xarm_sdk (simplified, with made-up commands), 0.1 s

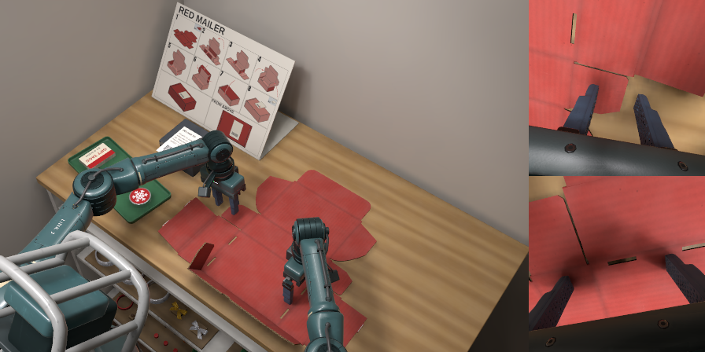R 576 -104 795, 0 0 -100, -100 -1 0, 110. L 626 179 817, -1 -11 -99, 1 99 -11, 44. Base. Camera -123 -514 2141, 51 39 -76, 62 -78 1
right.set_servo_cartesian([575.8, -104.0, 794.8, 180.0, 0.1, -89.3])
right.set_gripper_position(848)
left.set_servo_cartesian([626.1, 178.7, 816.7, -173.7, -0.3, 179.7])
left.set_gripper_position(337)
base.move(0.0, 0.0, 0.0)

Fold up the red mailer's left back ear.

right.set_servo_cartesian([575.7, -105.6, 783.9, 179.6, 0.0, -89.8])
right.set_gripper_position(850)
left.set_servo_cartesian([630.7, 176.0, 792.7, -173.9, 0.1, 179.7])
